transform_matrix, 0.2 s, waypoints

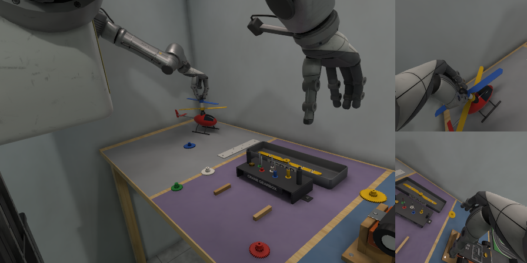R 482 -214 273, 0 0 -100, 100 0 0, 104, tips 9 -10 133, 25 112 135, 7 113 135, -11 113 131. L 676 506 174, -1 0 -100, -100 -3 1, 10, tips 16 -35 134, 26 -60 135, 6 -61 134, -11 -47 60. Base. Camera 37 -474 424, 49 80 -34, 83 -55 -12
right matrix: 0.000 1.000 -0.002 0.482 1.000 0.000 -0.001 -0.214 -0.001 -0.002 -1.000 0.273; gripper: 0.104; thumb: 0.009 -0.010 0.133; index: 0.025 0.112 0.135; middle: 0.007 0.113 0.135; ring: -0.011 0.113 0.131
left matrix: 0.026 -1.000 -0.011 0.676 -1.000 -0.026 0.003 0.506 -0.003 0.011 -1.000 0.174; gripper: 0.010; thumb: 0.016 -0.035 0.134; index: 0.026 -0.060 0.135; middle: 0.006 -0.061 0.134; ring: -0.011 -0.047 0.060
base: 0.000 0.000 0.000

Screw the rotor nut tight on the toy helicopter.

right matrix: 0.000 1.000 -0.001 0.483 1.000 0.000 -0.001 -0.214 -0.001 -0.001 -1.000 0.273
left matrix: -0.040 -0.999 -0.006 0.676 -0.999 0.041 -0.004 0.508 0.004 0.006 -1.000 0.174; gripper: 0.009; thumb: 0.016 -0.034 0.134; index: 0.026 -0.061 0.135; ring: -0.011 -0.046 0.061
